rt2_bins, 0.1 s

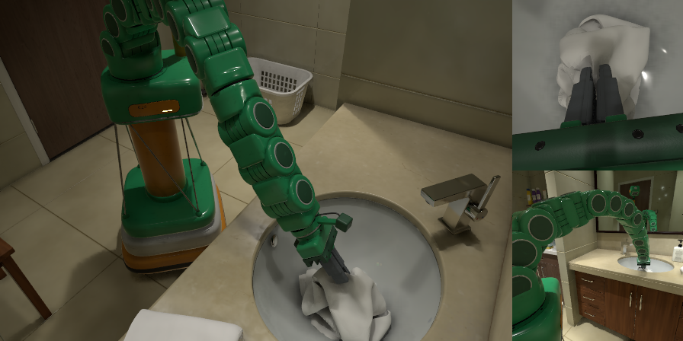R 822 420 706, 42 47 -78, 83 -55 12, 7. Camera 1246 166 1387, -76 14 -64, 20 98 -2

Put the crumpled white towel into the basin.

0 128 128 129 128 128 129 127
